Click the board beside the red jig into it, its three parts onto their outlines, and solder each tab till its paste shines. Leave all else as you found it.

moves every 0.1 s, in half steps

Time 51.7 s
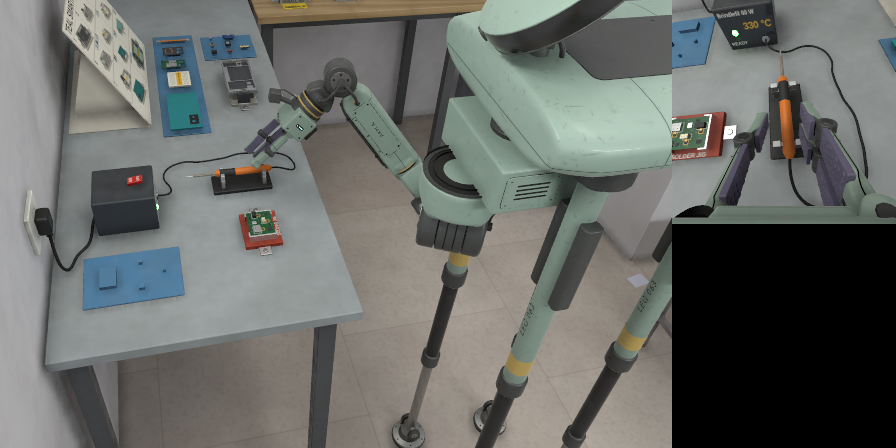C543 R471712534430569481480507598036e572734522

R487510507513484516500
R488510502510492508500
R492506501505496503500e506502499
hold
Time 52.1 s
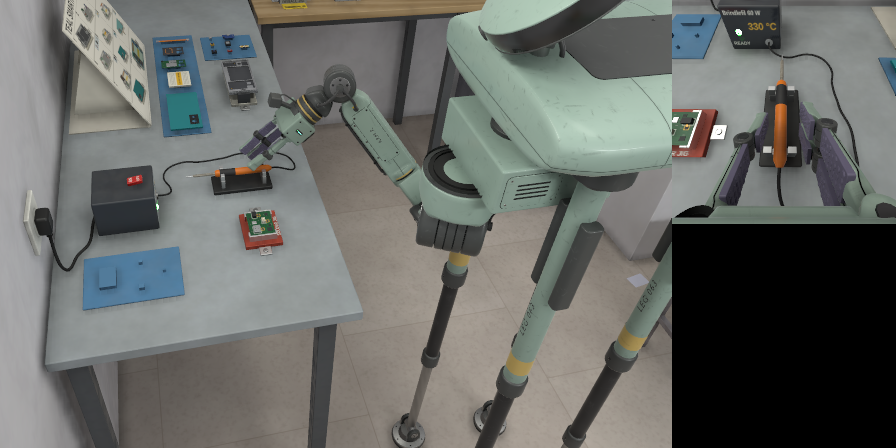C543 R469714534428566480474500596036e571737519

R500500500
hold
hold
R486512492500502500500
R473524485
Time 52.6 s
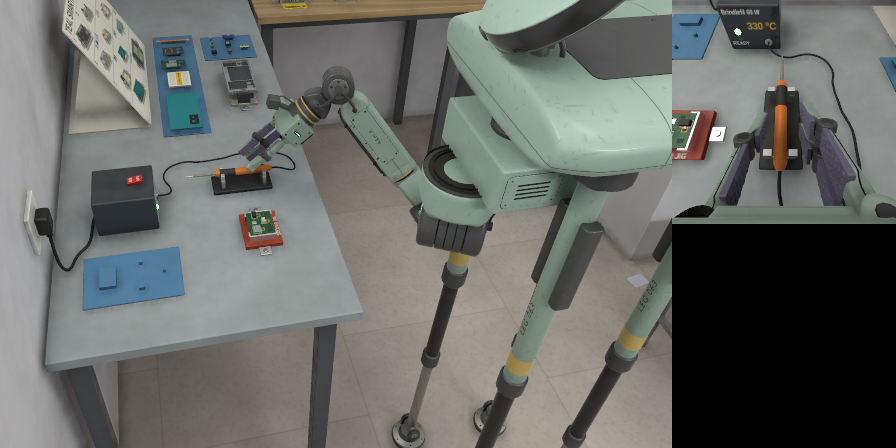C543 R467715533427566481475500597036e571737519

R466530484500502502500
R469528487
R478520492
R485514495
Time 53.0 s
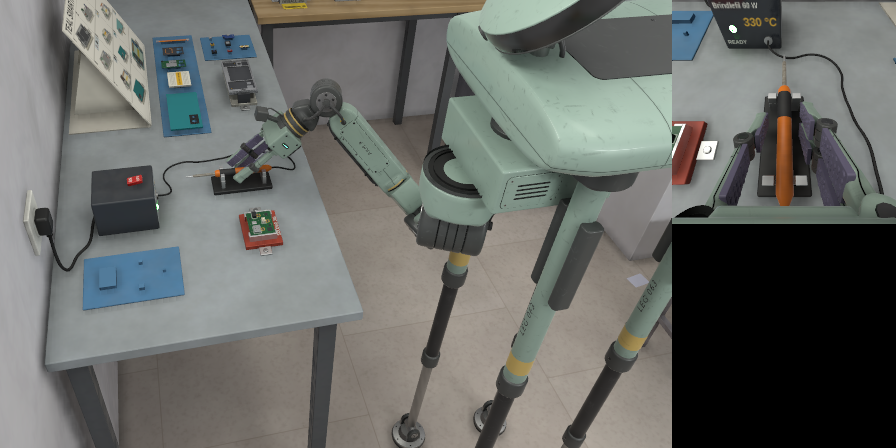C543 R461720531427566481475500597036e568741516

R491508498
hold
R500500500
R502498500500500500464
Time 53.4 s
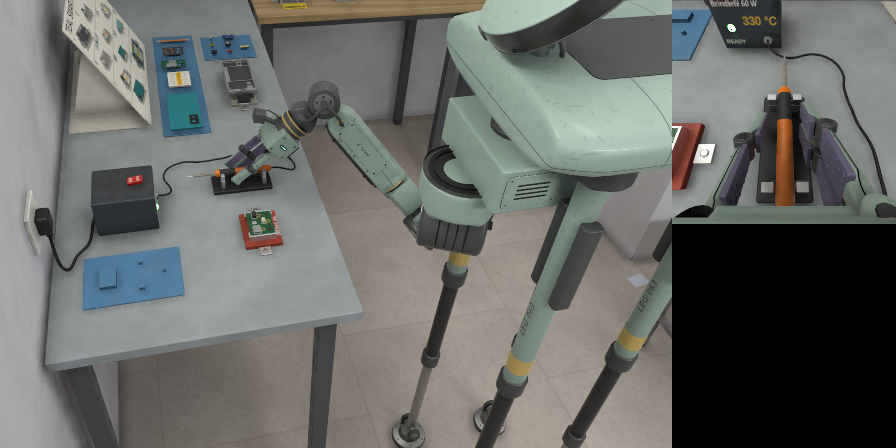C543 R461721531427566481475500597036e568741516

hold
R500500500
hold
hold
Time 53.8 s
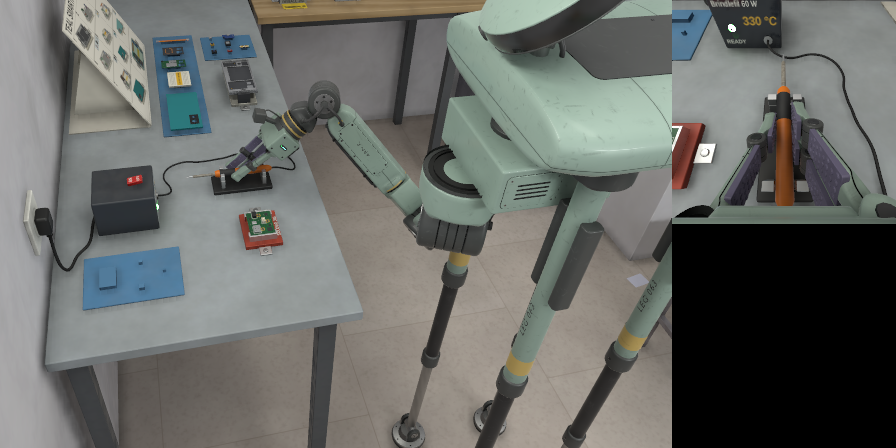C543 R461721531427566481475500597016e568741516

hold
hold
hold
hold
